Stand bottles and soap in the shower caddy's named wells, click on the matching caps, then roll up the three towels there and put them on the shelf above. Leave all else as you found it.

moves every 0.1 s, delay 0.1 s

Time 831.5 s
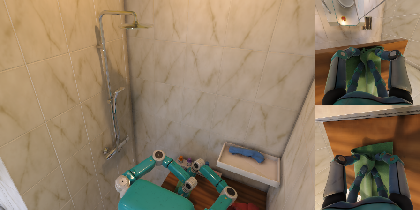C530 R566832529466592519522528407037t500469623i532500623m500520627r492500624e621793458 L542832486466592519409472470037t500531623i531500623m500480627r492500624e505765518

R504498498497500495500t500491500i508500500m500525494r459500496 L503498496497500495500t500510500i509500500m500475493r459500496
R504497497496500493500t500486500i513500500m500532492r452500493 L504498496496500492500t500514500i514500500m500468492r452500493
R503496497496500492500m500519498r472500497 L503497497496500492500i512500500m500481498r461500491
R503495497496499491500m500507501r493500501 L503495497496500492500m500493501r489500499
R503495497496500492500m500499503r505500504 L503494496496500492500m500501503r505500504
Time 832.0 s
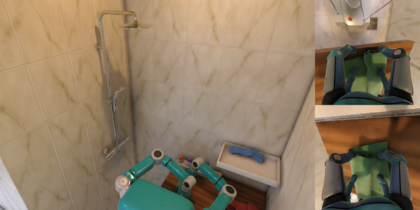C530 R569831528476596514525520405078t500456623i543500623m500547621r448500620e618788461 L544832484476596514406480471078t500544623i543500623m500452620r444500618e502765522

R501496498497500495500r507500503 L501496498497500495500m500503502r512500506
L500498499
hold
L500498499
hold
